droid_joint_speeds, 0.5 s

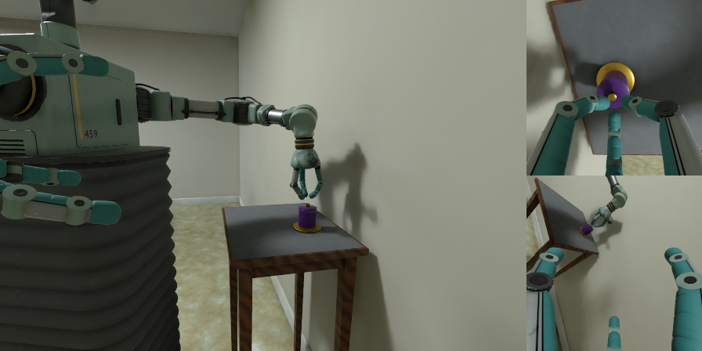R joints 57 114 -85 133 8 40 108, 323 -315 294, 60 79 -15, 75 -49 43, 142, tips 0 -82 147, 71 41 147, -71 41 147. L joints 89 39 -96 83 -122 96 -123, 583 255 114, 7 0 -100, -74 -67 -5, 17, tips 0 19 145, 14 -8 144, -13 -8 144. Torso joints 369. Camera 522 -544 314, -10 98 -17, 99 10 1

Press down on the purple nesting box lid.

[0.00, -0.01, 0.00, 0.00, 0.00, 0.00, 0.00, 0.00, 0.000, 0.000, 0.000, 0.000, 0.000, 0.000, 0.000, 0.000, 0.000, 0.14, 0.38, 0.02, 1.07, -0.45, 0.03, 0.71, 0.71, 0.000, 0.015, 0.001, 0.014, -0.008, 0.001, -0.015, -0.008, 0.001, 0.000]
